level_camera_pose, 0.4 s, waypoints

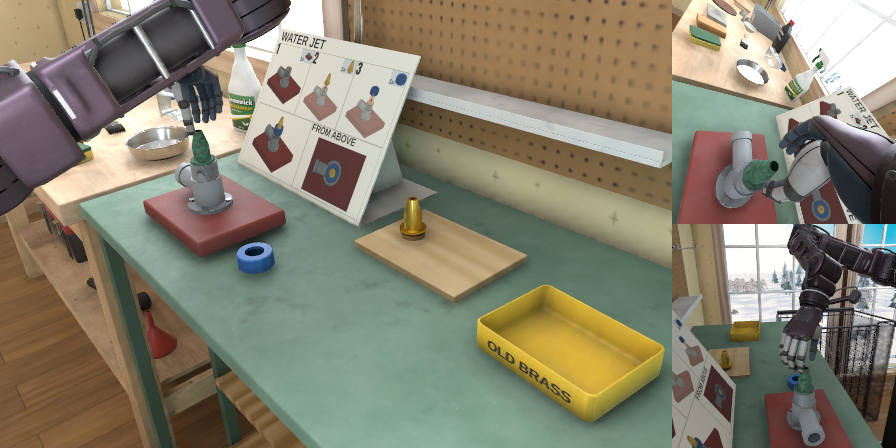R -260 327 1013, 0 100 -1, 6 1 100, 46, tips 13 10 105, 18 69 106, 3 69 105, -10 69 102, -23 70 92. Base. Camera 515, -3 47 88, 100 7 0
R435582503500600499506501600046t500500500i500500500m500500500r500500500l500500500 B500500500

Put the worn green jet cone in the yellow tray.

R435584503500600500506500600046r500498500l500499500
